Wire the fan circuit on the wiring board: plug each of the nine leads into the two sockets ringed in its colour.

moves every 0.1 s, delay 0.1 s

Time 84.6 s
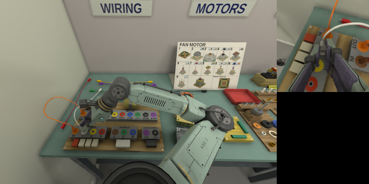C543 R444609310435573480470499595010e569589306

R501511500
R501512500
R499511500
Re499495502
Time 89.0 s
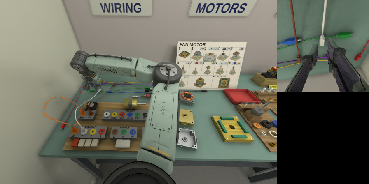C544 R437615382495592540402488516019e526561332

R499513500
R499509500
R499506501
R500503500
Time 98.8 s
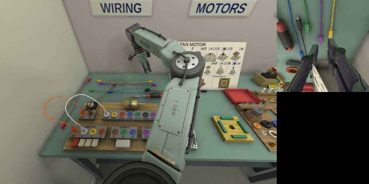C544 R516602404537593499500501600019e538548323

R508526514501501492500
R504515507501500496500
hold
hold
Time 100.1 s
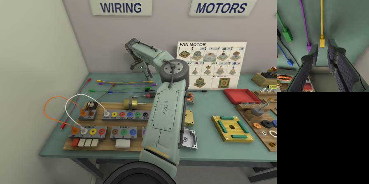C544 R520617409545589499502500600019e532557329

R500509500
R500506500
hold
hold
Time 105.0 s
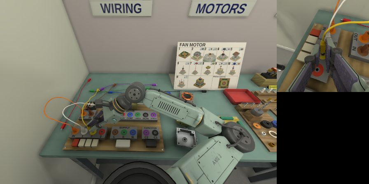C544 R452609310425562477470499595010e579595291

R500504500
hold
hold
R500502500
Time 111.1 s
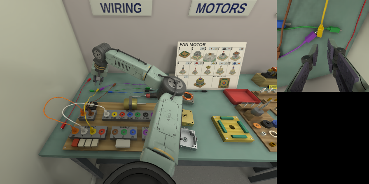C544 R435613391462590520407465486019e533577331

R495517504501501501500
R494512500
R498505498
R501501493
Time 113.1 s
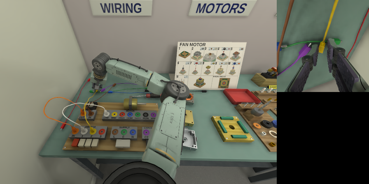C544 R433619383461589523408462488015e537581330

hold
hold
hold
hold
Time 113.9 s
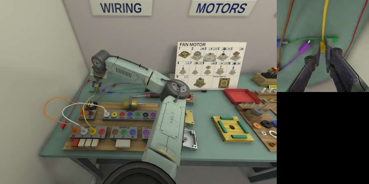C544 R433614383461590521408463489010e537578330

R505456497472503492500
R508458493471504492500
R516463487472505493500
R524471480472507494500e483483501
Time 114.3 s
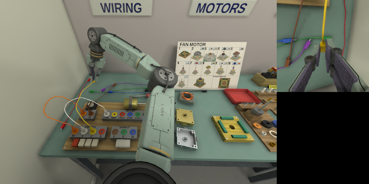C544 R436597382471595489404471504010e521566334

R531484474474510495500e509493496
R537493469475513496500e527506495
R540502467476516498500e542517492
R541505467478518500500e554522485
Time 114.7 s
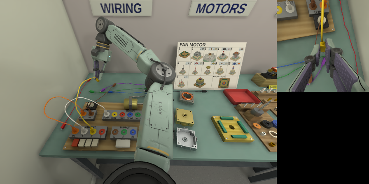C543 R448588371473587459405483526010e522563333

R541506466481520502500e561524479
R539505467484521503500e564524471
R537505468487522503500
R535505469489524503500
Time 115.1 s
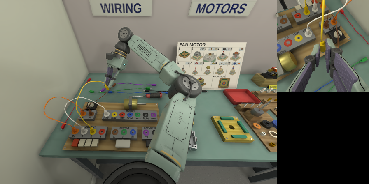C544 R464590358458573447417492555010e546572325

R534506468492525503500
R531508469494525503500
R526512470496526502500e549518438
R517518472497526502500e541516437
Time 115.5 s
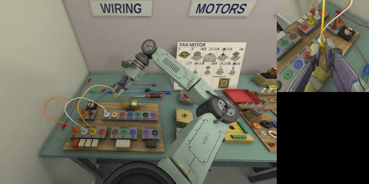C544 R478593345438565457441497581010e571581305

R500524477498521501500
R483527485498514501500
R476523490499507500500
R478513493
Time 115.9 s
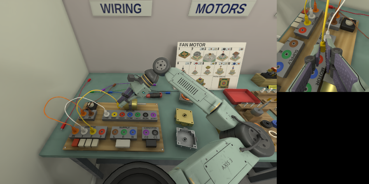C543 R479602335426563475468500595010e582588286

R487505496
R495502498
hold
hold
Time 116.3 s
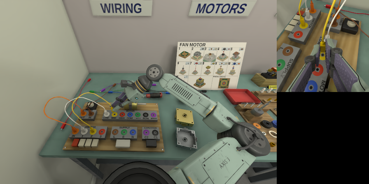C544 R473605333426563477470500595010e582589287

hold
hold
R501505500
R502509500
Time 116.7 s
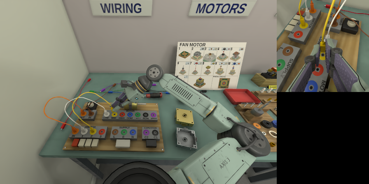C544 R473605333426563477470500595010e582589287

R501511500
R500509500
R500507500
R500505500
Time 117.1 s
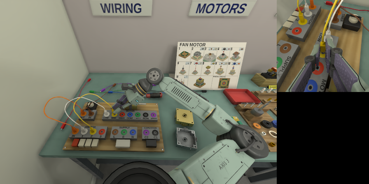C544 R473609333426563477470500595010e582592286

hold
hold
R500504500
R500505501
R501505501500500497500
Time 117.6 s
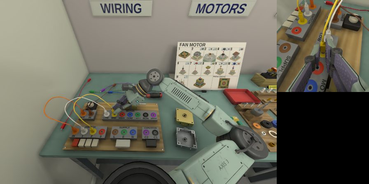C543 R474610333425562477470499595010e582592286

R501505502501500496500
R501505501502500493500e501483503
R501505501503501490500
R500506501504500488500
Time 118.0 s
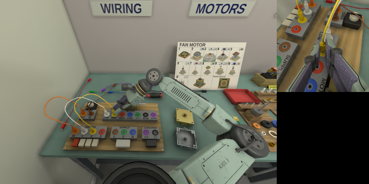C543 R474610334427565477470500595010e582590287

R500507500503500489500
R500510500502500492500
R500512500
hold
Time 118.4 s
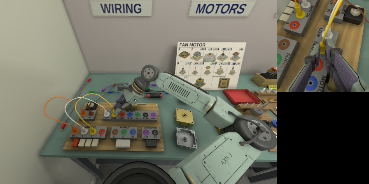C543 R474610334436574481470499596010e581582289

hold
hold
R499508500
R499510500
hold
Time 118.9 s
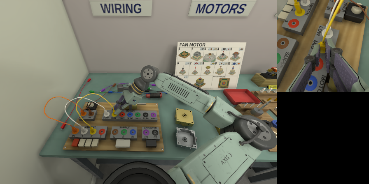C543 R474611334436574481470499595010e581582289

hold
hold
R499504500
R499499500
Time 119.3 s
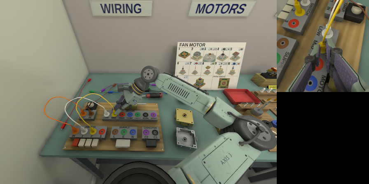C543 R474612334436574481470499595010e581582289

R499497500
hold
hold
R500499500
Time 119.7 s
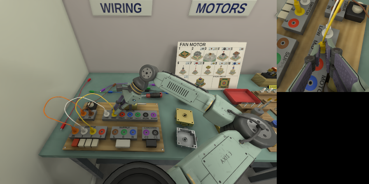C544 R474611333438576481470500595010e581580289

R500500500500500501510
R500500500500500501509
hold
hold
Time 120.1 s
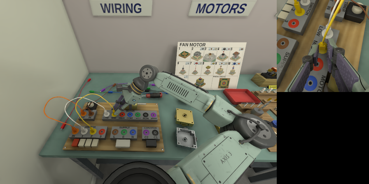C544 R474611334437576481470500595019e581581289

R501499500
R507490502
R514478505501499499500
R519462510502497496500e498474502
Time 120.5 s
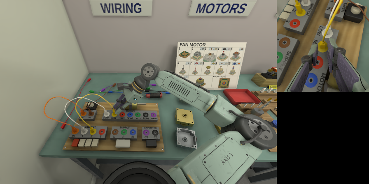C544 R476609334437576481470500595019e581580289

R518449514504494492500e492460510
R503447521507491489500e477449527
R484454529509489487500
R469470538510488487500
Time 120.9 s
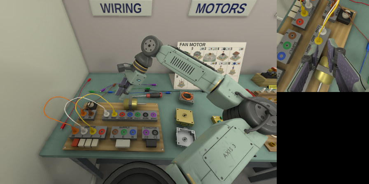C543 R480588342449584481461497592019e577566293

R462483544511487487500
R459493548512487488500
R458497550513488488500e439476539
R458499549514488489500e440479531
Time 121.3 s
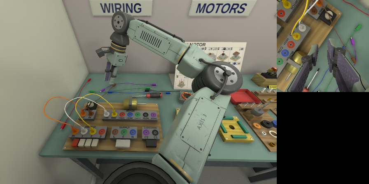C544 R464581360468594487443492582019e556551313

R459499549515487490500e440484526
R457500551516486490500
R457500551517486491500e438500522
R458501550518486492500e442507519
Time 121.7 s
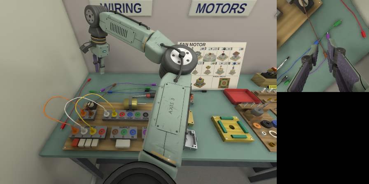C544 R447581381483599502427486567019e530544325

R458505548518486493500e446507513
R457514545518485494500e452508509
R456524541519485494500e459512507
R458537533519485495500e474517506
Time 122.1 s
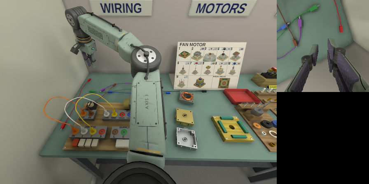C543 R429584400490597522413480546019e506547331

R461545524519484496500e486521507
R465548517518485497500e494523507
R470545512516487499500e497521507
R477536509511490500500e499517504
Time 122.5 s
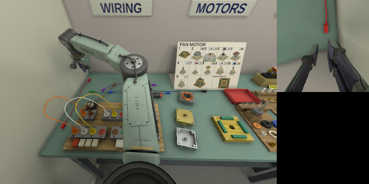C544 R414601409488589543405477522019e497555334

R484527506506494500500
R492515503503497500500
R497506501
hold
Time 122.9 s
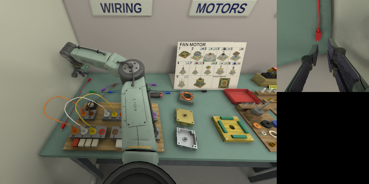C544 R408611411485586549404476513019e495560335

hold
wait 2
R500501500
hold
hold
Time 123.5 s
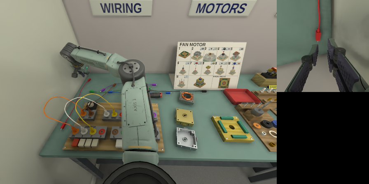C544 R408611411485586549404476513019e495561335

hold
R502507500
R503514501
R503518501
R502517501
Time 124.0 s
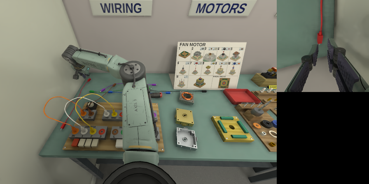C544 R409615411485586549404476513019e496562336

R500515500
R498513500
R497509500e497501500
R498506501
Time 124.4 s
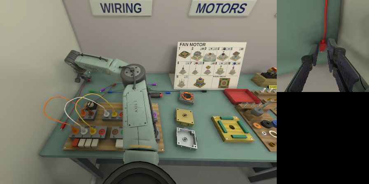C544 R408621411485586549404476513019e496566336

hold
hold
R500501500500500500481
hold
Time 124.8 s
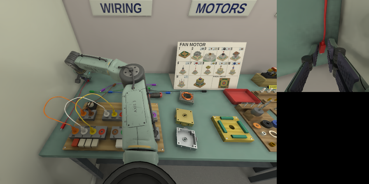C543 R408621412485586549404476513019e496565336

R500501500
hold
hold
hold
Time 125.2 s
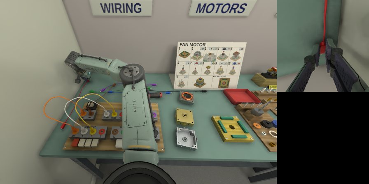C543 R408621412485586550404476513011e496565336

hold
hold
R506489501
R513476501
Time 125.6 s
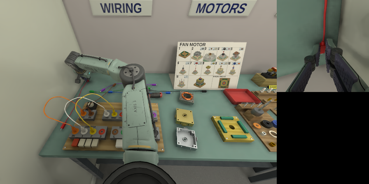C544 R408621411485586549404476513011e496565336

R521459501
R526449501e520473494
R529442502e520470492
R530441503e518472491
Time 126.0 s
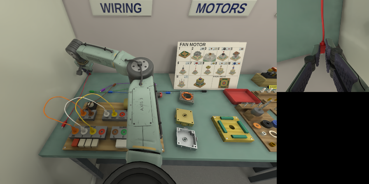C544 R418604412485585550404476512010e503558335

R530443502e516476491
R530443502e515484493
R532445501e515489494
R536449502e514494496
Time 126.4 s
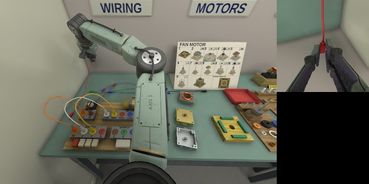C543 R430579413484586549404475512010e510549331

R542453501e519493494
R546458499e521497495
R550463498
R555466498
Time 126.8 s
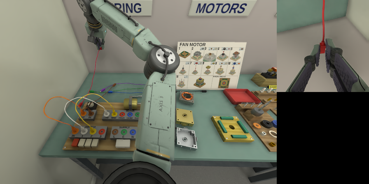C543 R448560413484585550404475512010e518546329

R557469497
R555472494499500500500
R551480482494501499500e527491484
R542491467489501499500e525491485
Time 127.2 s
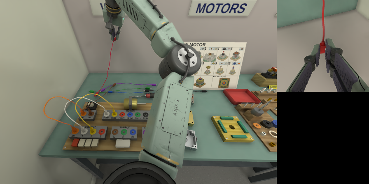C544 R471547410484586549404475513010e530543324

R524507454484501499500e521496488
R507521446479502499500e514499492
R496530442475504500500e510504497
R492532440474506501500e509510501
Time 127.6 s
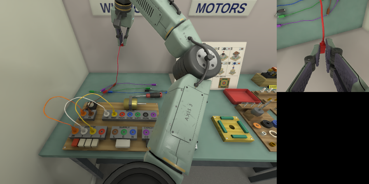C544 R480551391486595527404480520010e540541319

R492533442474508501500e510514501
R492534441474510502500e515508495
R493532443475513504500e521509491
R494532441476515506500e526517490
